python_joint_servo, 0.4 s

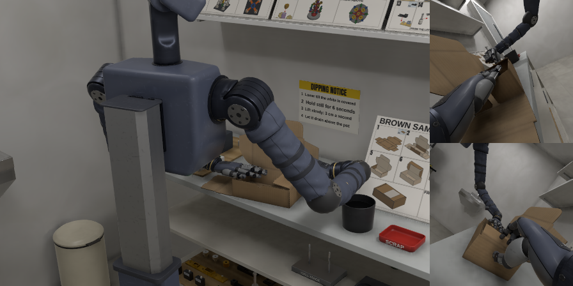R joints 17 31 -14 71 113 -87 -96, 461 -182 68, 0 67 -74, 0 74 67, 18, tips 15 25 124, 15 73 126, 6 44 74, -10 41 66, -21 39 59. L joints 28 25 -50 67 118 -58 -92, 462 16 -3, -9 -58 -81, -9 82 -57, 28, tips 56 -104 74, 27 -141 100, 4 -153 102, -18 -145 97, -40 -122 85. Torso joints 841. Base. Camera -1136 -871 878, 79 49 -36, 51 -86 -4
right.servo_j([0.300, 0.534, -0.250, 1.231, 1.969, -1.523, -1.681])
right.gripper.move(0.018)
right.move_thumb(0.015, 0.025, 0.124)
right.move_index(0.015, 0.073, 0.126)
right.move_middle(0.006, 0.044, 0.074)
right.move_ring(-0.010, 0.041, 0.066)
right.move_little(-0.021, 0.039, 0.059)
left.servo_j([0.497, 0.428, -0.874, 1.162, 2.065, -1.015, -1.606])
left.gripper.move(0.028)
left.move_thumb(0.056, -0.104, 0.074)
left.move_index(0.027, -0.141, 0.100)
left.move_middle(0.004, -0.153, 0.102)
left.move_ring(-0.018, -0.145, 0.097)
left.move_little(-0.040, -0.122, 0.085)
torso.move(0.841)
base.move(0.000, 0.000, 0.000)

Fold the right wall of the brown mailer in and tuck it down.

right.servo_j([0.327, 0.593, -0.361, 1.415, 1.731, -1.393, -1.480])
right.gripper.move(0.000)
right.move_thumb(0.016, 0.034, 0.123)
right.move_index(0.016, 0.064, 0.125)
right.move_middle(0.006, 0.043, 0.071)
right.move_ring(-0.010, 0.041, 0.063)
right.move_little(-0.021, 0.040, 0.057)
left.servo_j([0.500, 0.405, -0.878, 1.096, 2.074, -1.041, -1.618])
left.gripper.move(0.030)
left.move_thumb(0.058, -0.102, 0.076)
left.move_index(0.026, -0.144, 0.097)
left.move_middle(0.004, -0.154, 0.102)
left.move_little(-0.040, -0.119, 0.088)
torso.move(0.840)
